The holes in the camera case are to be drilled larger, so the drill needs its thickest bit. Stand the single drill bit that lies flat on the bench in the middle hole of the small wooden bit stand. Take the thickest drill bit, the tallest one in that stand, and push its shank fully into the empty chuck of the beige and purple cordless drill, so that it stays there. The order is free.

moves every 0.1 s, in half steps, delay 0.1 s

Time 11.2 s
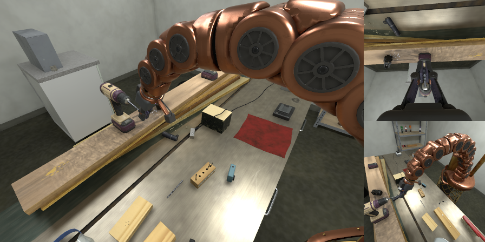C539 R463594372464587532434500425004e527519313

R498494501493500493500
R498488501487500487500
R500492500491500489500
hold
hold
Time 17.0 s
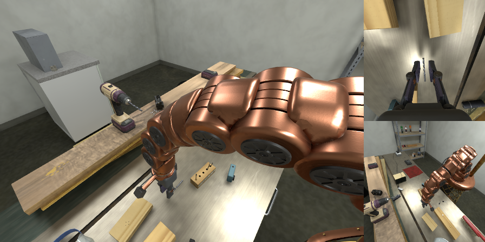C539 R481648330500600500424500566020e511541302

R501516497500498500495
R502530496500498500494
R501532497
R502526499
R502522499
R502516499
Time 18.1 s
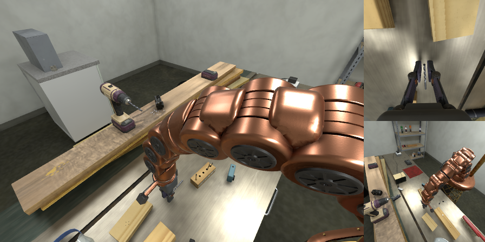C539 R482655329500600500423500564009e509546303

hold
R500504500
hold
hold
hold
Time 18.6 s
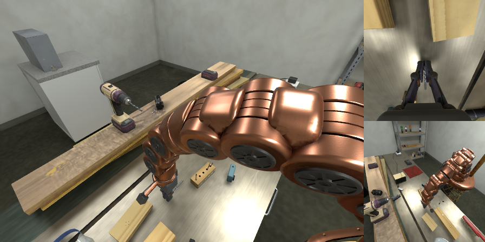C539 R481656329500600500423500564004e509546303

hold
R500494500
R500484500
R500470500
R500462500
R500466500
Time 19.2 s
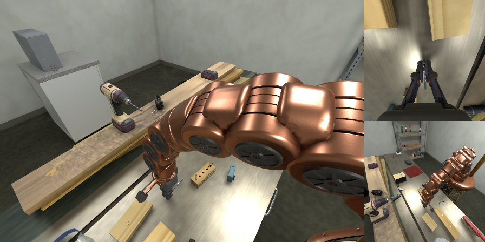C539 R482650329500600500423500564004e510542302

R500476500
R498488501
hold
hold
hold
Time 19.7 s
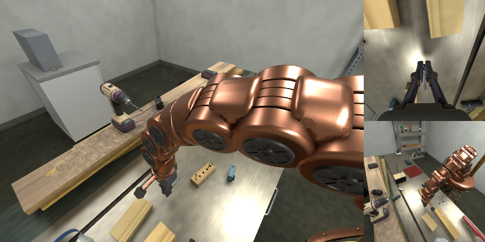C539 R481647329500600500423500564004e511540301

R502466499
R500434500
R500416500
R500426500499496498500
R502454499499476498500
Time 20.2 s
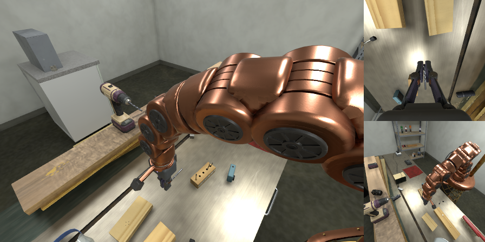C539 R481632329500600500423499564004e515530298

R502484499499450498500
R500498500500424500500
R501500502500406500500
R500500500500398500500
R500500500502396499500
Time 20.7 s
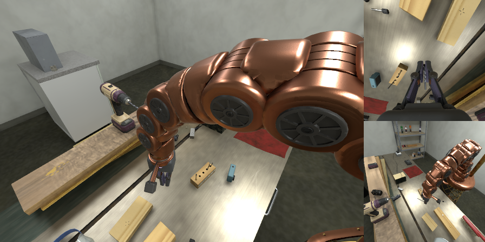C539 R481630329500600500400500499004e517528300

R500500500502396499500e502498503
R500500500500398500500
R501500502500398500500
R502500499500396500500
R502500499502396499500
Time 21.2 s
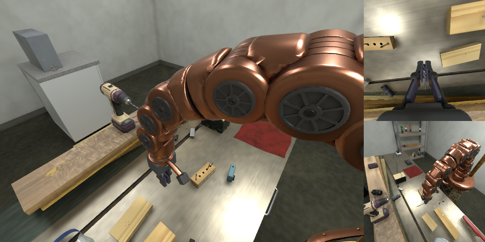C539 R481630329500600500443500418004e518527303

R500500500502398499500
R500500500500404500500
R500500500501418497500
R506496501507446493500
R511494505514470488500
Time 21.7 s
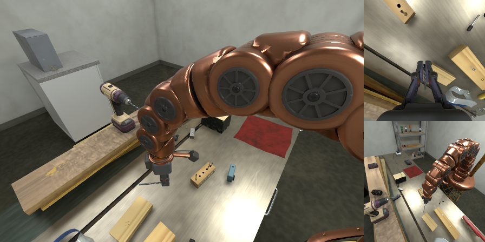C539 R482630330502600502516502401004e519527304

R516490509518480483500
R519488511523482480500
R521486510524480479500
R523484513526480478500
R523484513526480478500
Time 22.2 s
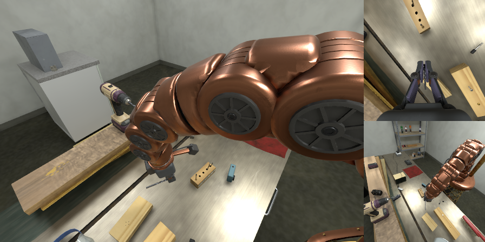C539 R487627332516596523536516408004e513526291

R523484513526480478500
R522484512526480478500
R523484513524480479500
R525484512524478479500
R525486512525478476500
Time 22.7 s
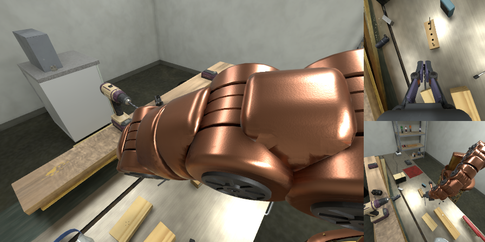C539 R494622336527584548556527422004e510529276

R524486510525480476500e487530434
R524486510526480478500e492534431
R525486512526480478500e495534436
R525486512524480479500e499538438
R522484512524480479500
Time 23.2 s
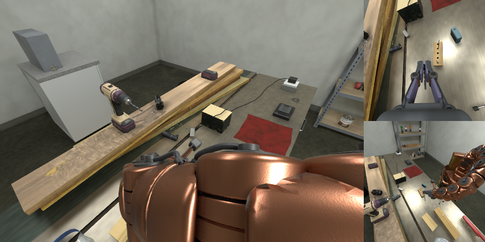C539 R500619339530564571575529441004e508537260

R522484512524480479500
R525484512526480478500
R525486512526480478500
R521486510524478479500e510554447
R525486512524480479500e510552454
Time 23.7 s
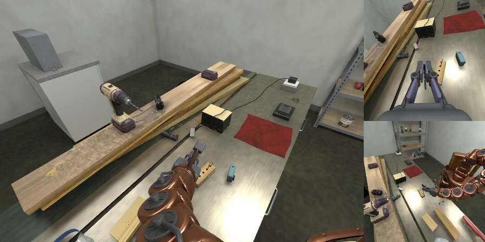C539 R507615343525540588590524464004e510551245

R524488510524480479500e508554461
R524490510526480478500e510560462
R524492510524480479500e513568462
R524496510523480477500e513574465
R523500509523482480500e513576472
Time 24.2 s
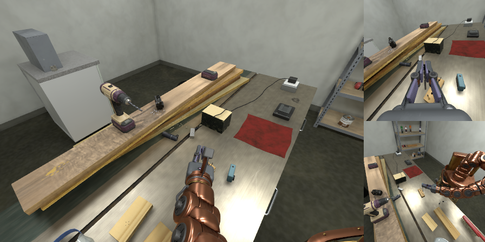C539 R513612346512515598599511487004e513569235

R523504509521484481500e506572487
R516512506518488483500e498560494
R508520502512492489500e492542503
R502538499506496494500e483530514
R499550503e477524523
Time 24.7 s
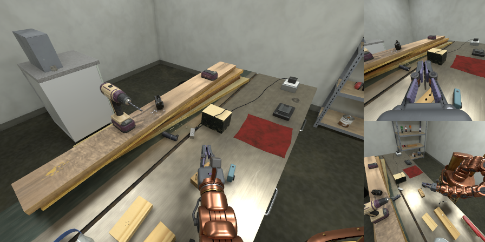C539 R517616347502500600600500498004e513584233

R501550502e472518523
R500542500e478514524
R497530499e480504521
R497522502e487504516
R501508502e496506508
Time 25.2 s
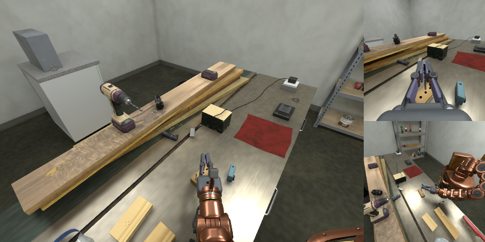C539 R517625347502500600600500498004e508586239

Re498502504
hold
hold
R502510499
R502518499
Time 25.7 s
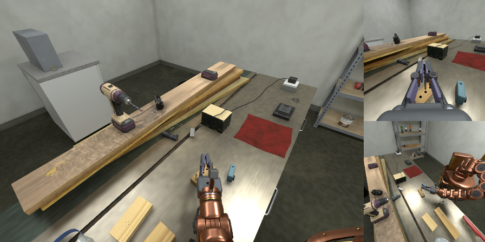C539 R517626347502500600600500498004e508587239

R500518500
R501514502
R500510500
R500510500
hold
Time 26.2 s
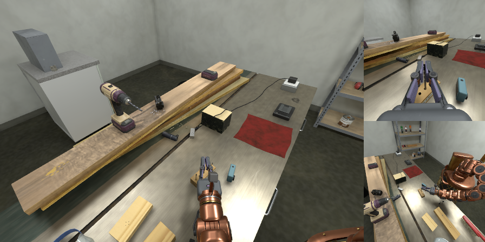C539 R517630347502500600600500498004e507590240

hold
hold
R500508500
R500516500
R498520501
R498518501
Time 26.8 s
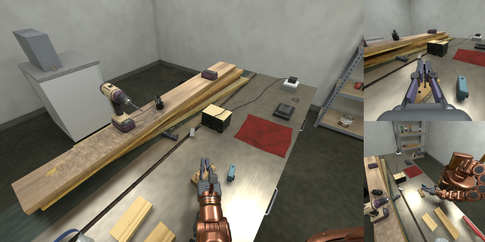C539 R517632347502500600600499498004e506592241

R500516500
R499512498500498500500
hold
R500502500
hold
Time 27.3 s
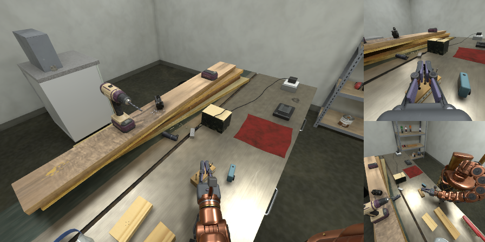C539 R517635347501500600600500499004e506595242

hold
R500500500500500500514
R500500500500500500508
hold
hold
R499498496
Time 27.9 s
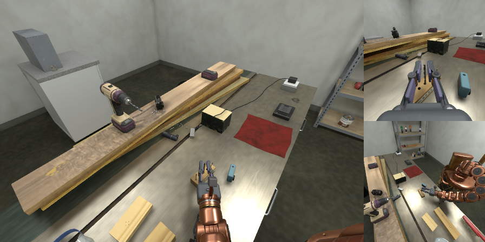C539 R517635348501500600600500499014e506595242

R499490481
R498476465500500500506
R500448464
R502422470500502500534e514428459
R502406477e517410472
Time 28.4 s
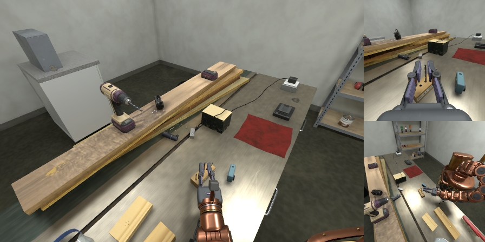C539 R516628341501500600600500499021e509586232

R499408484500502500535e517410482
R502430492e511426495
R504458495e503444512
R502472496e491440533
R499480498e487438549
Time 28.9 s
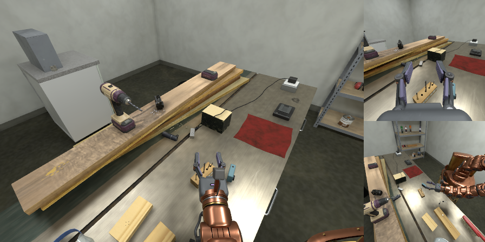C539 R517610338501501600600499499060e512567232

Re492460539
hold
R500500500
hold
hold
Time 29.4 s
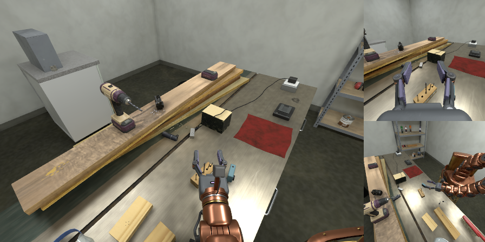C539 R516608337502500600600500498060e510562237

hold
hold
hold
hold
hold
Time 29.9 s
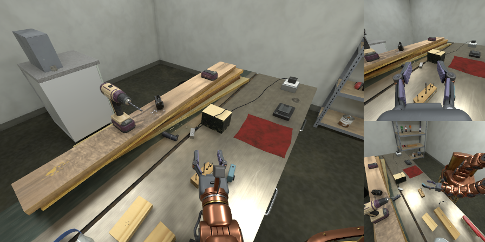C539 R516608337502500600600500498060e510562237

hold
hold
hold
hold
hold
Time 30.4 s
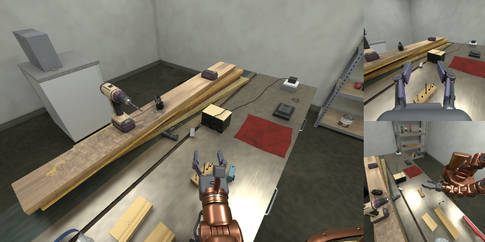C539 R516608337502500600600500498060e510562237

done
